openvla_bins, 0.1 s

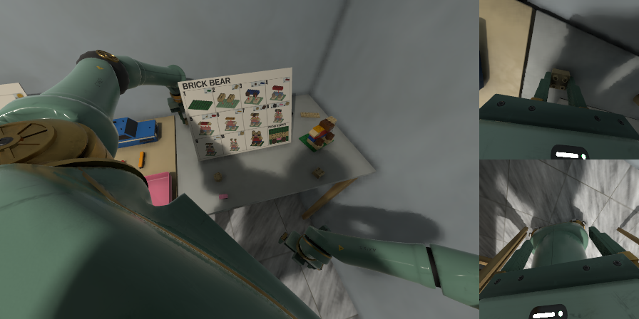R 205 343 588, 0 58 81, 77 53 -37, 110. L -256 -196 787, 0 58 81, 93 -30 22, 30. Base. Head 40 54. Camera 1313, 0 -58 -81

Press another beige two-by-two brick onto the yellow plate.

128 128 128 128 128 128 255 121 123 118 128 128 128 48 128 128 128 128 128
